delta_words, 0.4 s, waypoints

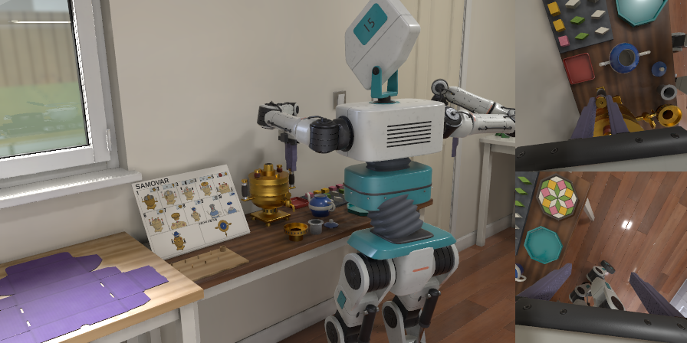R 701 432 1866, 0 100 0, 80 0 -61, 128. L 129 518 2040, 0 100 0, 52 0 -86, 23. Base. Camera 730, -1 25 97, 100 4 0

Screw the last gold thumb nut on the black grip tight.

R right 0 L right 0 cw 50 close 23 B500500500
